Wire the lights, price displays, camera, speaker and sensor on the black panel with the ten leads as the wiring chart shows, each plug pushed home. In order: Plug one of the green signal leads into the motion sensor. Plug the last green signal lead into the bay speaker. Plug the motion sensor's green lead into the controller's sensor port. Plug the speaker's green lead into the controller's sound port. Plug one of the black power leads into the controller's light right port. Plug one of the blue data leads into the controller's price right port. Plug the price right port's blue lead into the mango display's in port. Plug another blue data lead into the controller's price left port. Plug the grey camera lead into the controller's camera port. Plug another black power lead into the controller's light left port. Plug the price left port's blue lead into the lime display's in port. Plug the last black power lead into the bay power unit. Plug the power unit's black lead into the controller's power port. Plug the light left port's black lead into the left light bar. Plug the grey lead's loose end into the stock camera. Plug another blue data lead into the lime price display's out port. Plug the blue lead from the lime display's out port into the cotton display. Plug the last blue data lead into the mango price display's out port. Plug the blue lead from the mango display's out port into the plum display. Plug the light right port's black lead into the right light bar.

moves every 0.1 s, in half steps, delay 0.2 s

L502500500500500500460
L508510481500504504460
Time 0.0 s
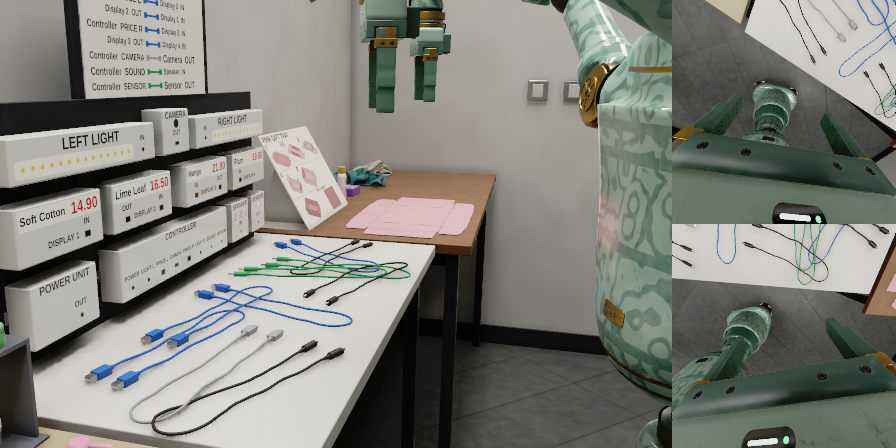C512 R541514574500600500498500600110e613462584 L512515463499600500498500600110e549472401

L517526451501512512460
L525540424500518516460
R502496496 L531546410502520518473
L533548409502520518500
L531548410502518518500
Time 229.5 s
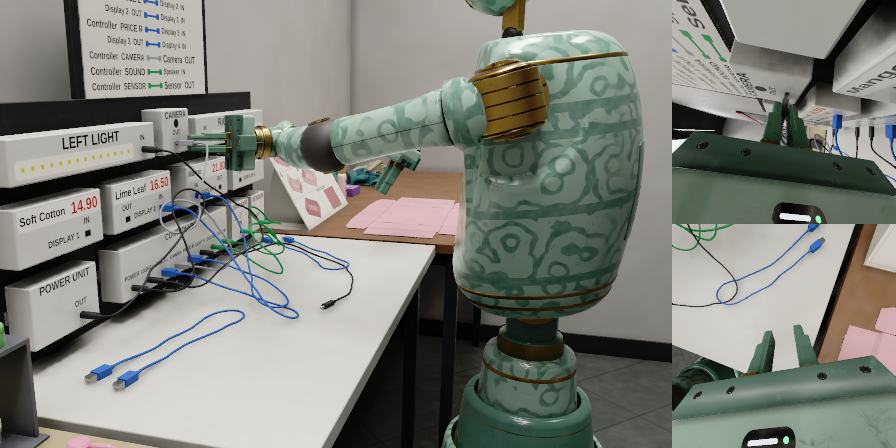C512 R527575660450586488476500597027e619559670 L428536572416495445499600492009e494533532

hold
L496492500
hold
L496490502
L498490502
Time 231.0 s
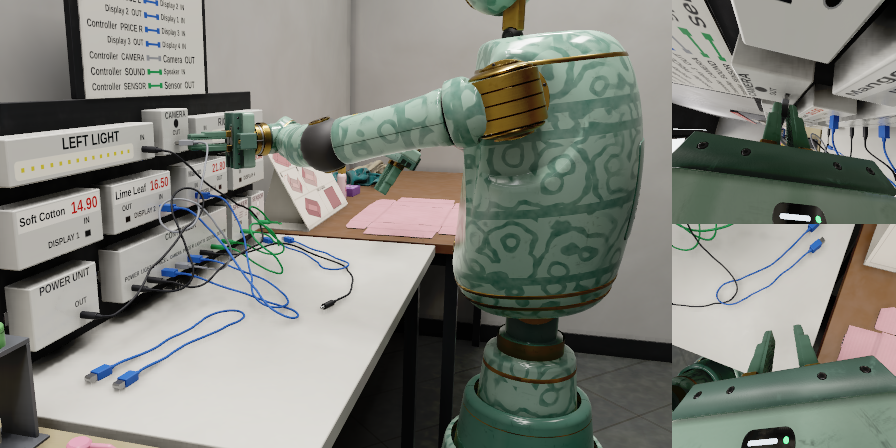C512 R527575660450586488476500597027e619559670 L428536572416498445500600497009e495532533

L494498501498502500500
hold
hold
L494500499
hold
L496500500
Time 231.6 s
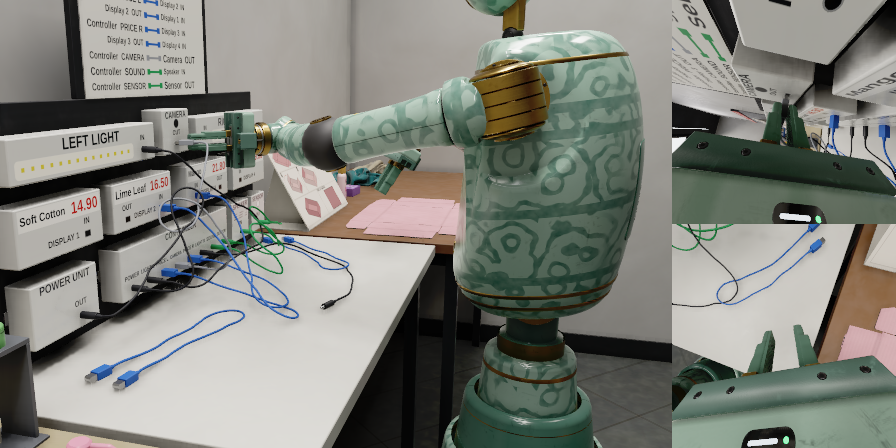C512 R527575660450586488476500597027e619559670 L428535573417498444500600497009e495532534

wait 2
L496502500
hold
L496500502
hold
L498502504
L497504506
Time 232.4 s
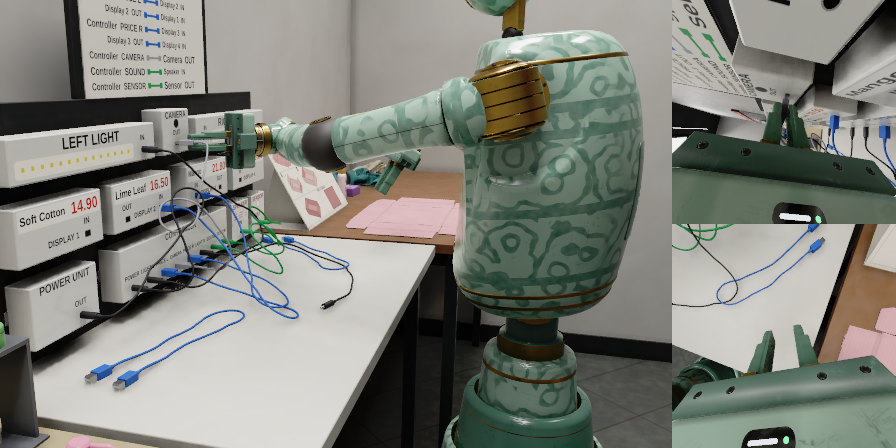C512 R527575660450586488476500597027e619559670 L428536573417498445500600496009e495532534

hold
L496500500
L496498498498500500500
L494498497
hold
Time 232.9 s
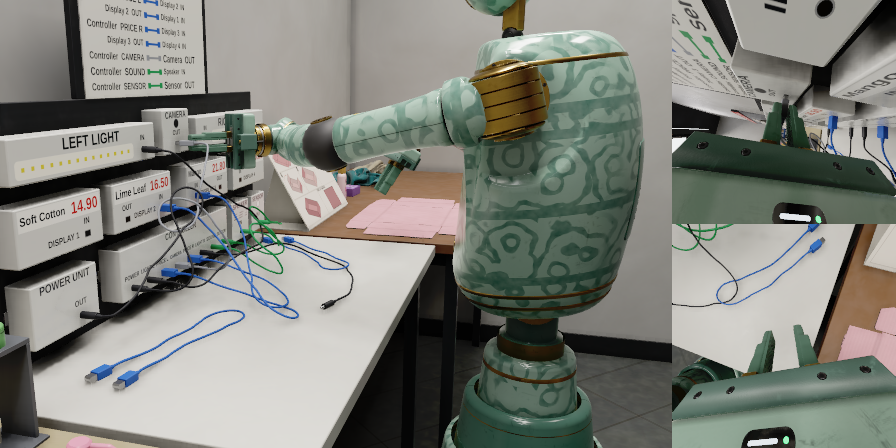C512 R527575660450586488476500597027e619559670 L428536573417498445500600497009e495532534

hold
L496500500
hold
hold
hold
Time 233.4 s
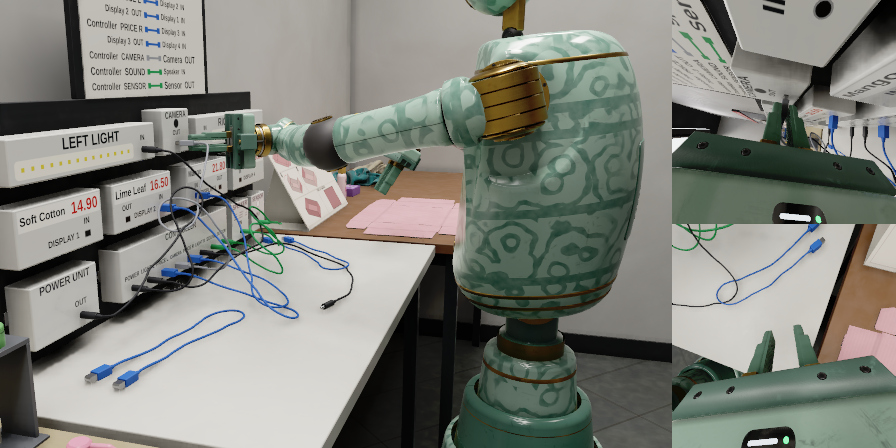C512 R527575660450586488476500597027e619559670 L428536573417498444500600496009e496532535

hold
L494502499
hold
L496504500
L496506500
L496508500
L494508497
L494510497
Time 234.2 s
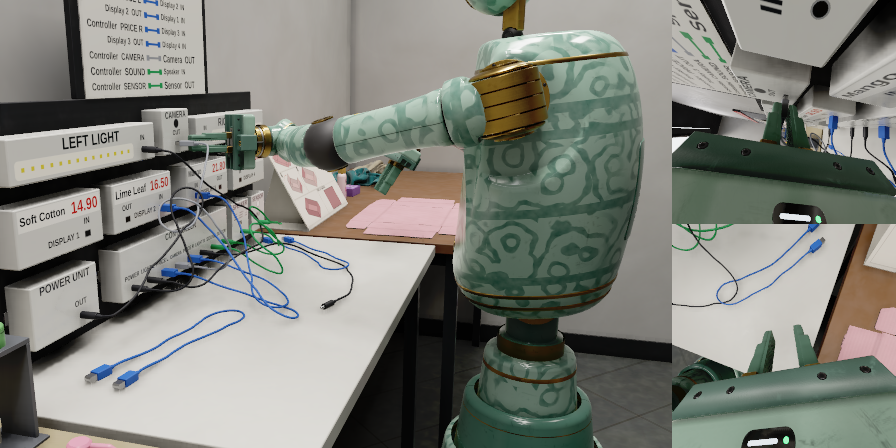C512 R527575660450586488476500597027e619559670 L428536573417497444499600495009e496532535

L494512499
L494514497
L492514495
L492516495
L492514495498500496500
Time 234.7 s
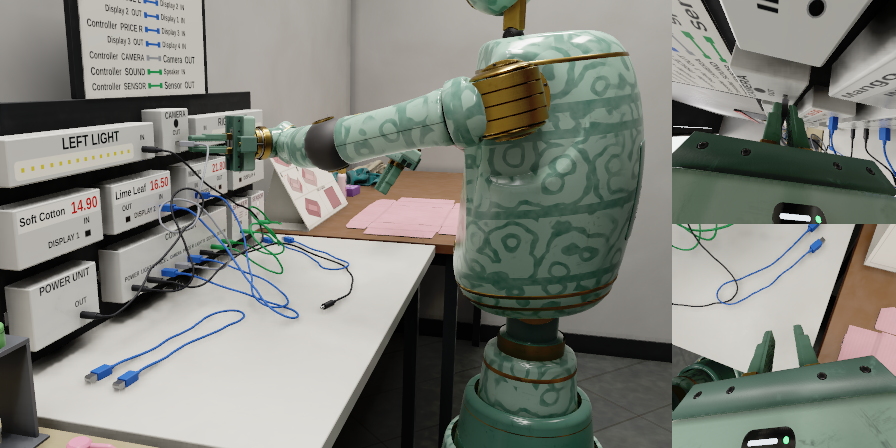C512 R527575660450586488476500597027e619559670 L428536573417495445497600495009e496533535

L492510495494500495500
L492506497
L492502497
L494500499
L494498499
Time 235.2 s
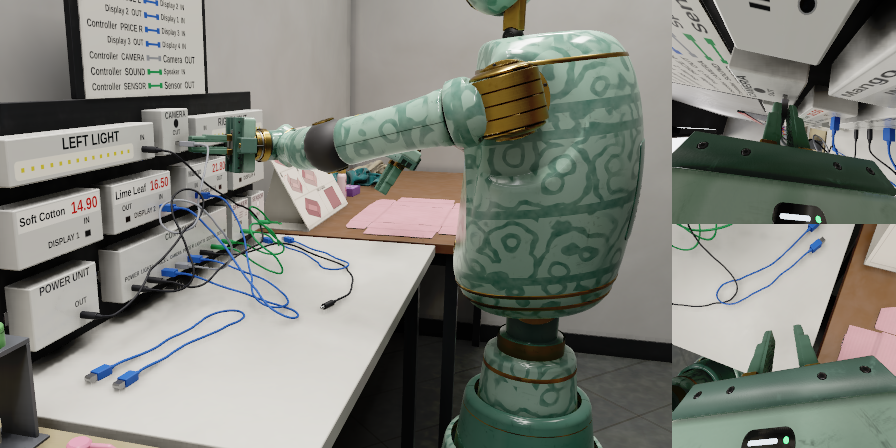C512 R527575660450586488476500597027e619559670 L428536573417493445497600492009e496533535

L494496499
hold
hold
L496498500
L494500497
